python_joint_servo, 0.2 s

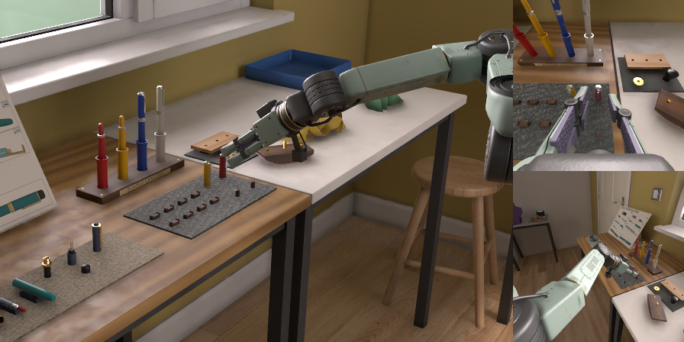R joints 75 100 -95 125 -132 56 -108, 798 -97 70, 76 -5 -64, -6 -100 0, 32. Torso joints 571. Base. Camera -15 1311 680, 45 -81 -37, -87 -49 4
arm.servo_j([1.303, 1.752, -1.659, 2.184, -2.307, 0.971, -1.879])
arm.gripper.move(0.032)
torso.move(0.571)
base.move(0.000, 0.000, 0.000)

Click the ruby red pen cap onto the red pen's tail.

arm.servo_j([1.287, 1.741, -1.672, 2.161, -2.318, 0.964, -1.882])
